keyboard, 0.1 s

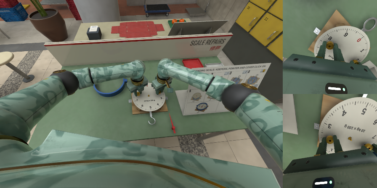R 116 558 364, 0 100 0, -85 0 -53, 22. L -21 556 352, 0 100 0, 85 0 53, 23. Base. Head 9 58. Camera 633, 0 85 53, 100 0 0

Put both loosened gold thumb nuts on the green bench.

R> x22 L> x23
